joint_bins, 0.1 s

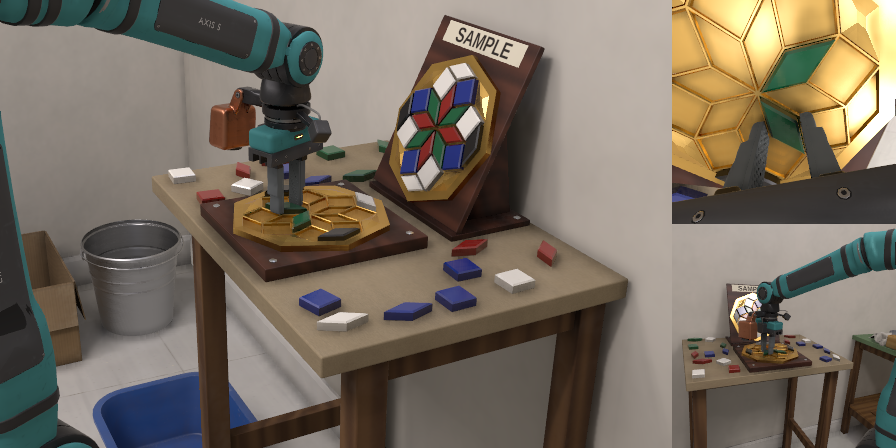R joints -24 -9 121 0 68 -87, 502 195 44, 0 0 -100, -93 -36 0, 31. Camera -67 -995 579, 44 80 -40, 88 -48 1

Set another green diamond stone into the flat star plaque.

128 129 125 128 131 128 71
